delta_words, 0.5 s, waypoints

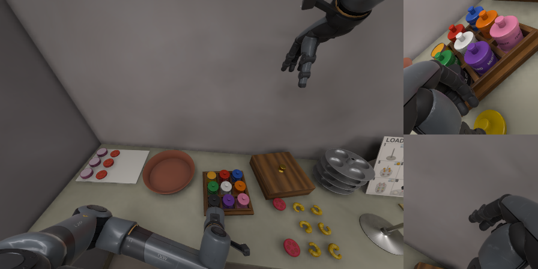R 259 146 412, 0 100 0, 14 0 99, 96, tips 17 -13 122, 29 106 123, 6 107 125, -18 107 121. L 62 669 191, 0 100 0, -9 0 -100, 28, tips 16 -24 123, 26 -70 124, 6 -69 124, -13 -40 67. Base. Camera 724, 0 67 74, 100 0 0

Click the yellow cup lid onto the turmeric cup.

R right 0 L right 1 down 16 near 1 tipaway 0 close 2t501499500i500500501m500500500r500500500
